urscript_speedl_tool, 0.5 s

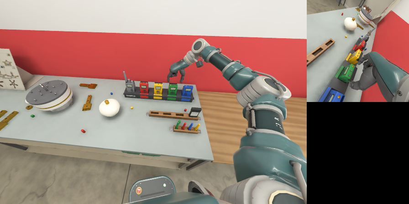R 137 420 530, 2 100 2, -100 2 8, 42, tips 14 7 124, 14 84 126, 7 44 65, -10 42 58, -22 41 52. Base. Head -9 50. Camera 1378, 0 77 64, 100 0 0

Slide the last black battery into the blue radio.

speedl(in_tool([0.206, -0.143, -0.002, -0.03, 0.02, 0.04]), a=5)
rq_move(136)
set_thumb([0.002, 0.002, 0.000])
set_index([0.000, 0.000, 0.000])
set_middle([0.000, 0.001, 0.009])
set_ring([0.000, 0.000, 0.006])
set_little([0.001, -0.003, 0.010])
set_base([0.000, 0.000, 0.000])
set_head([0.00, 0.00])
